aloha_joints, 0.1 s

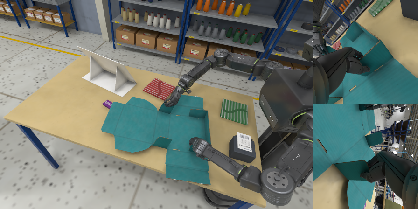R joints 80 44 -99 86 88 -23 -60, 638 -152 98, 62 -7 -78, 8 100 -2, 0, tips 13 32 104, 18 42 105, 3 43 105, -11 43 102, -24 40 92. L joints 79 47 -103 94 116 -48 -66, 467 127 45, -1 0 -100, 12 99 -1, 2, tips 11 -37 105, 17 -57 104, 3 -46 108, -11 -48 103, -24 -50 92. Torso joints 719. Base. Camera 732 633 906, -2 -70 -72, -100 -4 7
[1.373, 0.813, -1.797, 1.645, 2.033, -0.844, -1.153, 0.03, 0.011, -0.037, 0.105, 0.017, -0.057, 0.104, 0.003, -0.046, 0.108, -0.011, -0.048, 0.103, -0.024, -0.050, 0.092, 1.389, 0.776, -1.720, 1.495, 1.542, -0.406, -1.049, 0.00, 0.013, 0.032, 0.104, 0.018, 0.042, 0.105, 0.003, 0.043, 0.105, -0.011, 0.043, 0.102, -0.024, 0.040, 0.092, 0.719, 0.000, 0.000, 0.000]

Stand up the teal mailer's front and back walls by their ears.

[1.367, 0.809, -1.801, 1.639, 2.026, -0.833, -1.150, 0.00, 0.018, -0.065, 0.090, 0.017, -0.058, 0.104, 0.006, -0.018, 0.088, -0.011, -0.046, 0.102, -0.023, -0.051, 0.092, 1.189, 0.884, -1.557, 1.716, 0.811, -0.318, -0.593, 0.00, 0.018, 0.062, 0.088, 0.016, 0.027, 0.098, 0.004, 0.038, 0.103, -0.009, 0.032, 0.096, -0.023, 0.039, 0.092, 0.719, 0.000, 0.000, 0.000]
